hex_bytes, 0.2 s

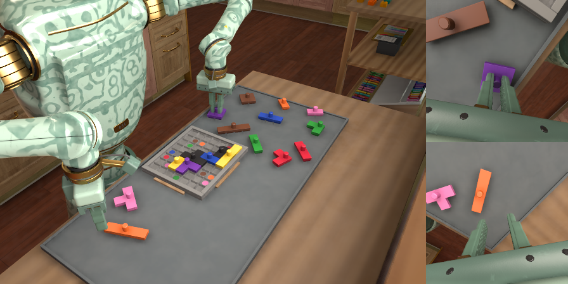R -245 574 493, 0 100 0, 28 0 -96, 34. L -9 656 1001, 0 100 0, -94 0 34, 12. Base. Camera 1491, -2 62 78, 100 3 0

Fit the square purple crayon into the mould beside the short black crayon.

800800800800800800AFB8078077A77E7808801E9A800800800
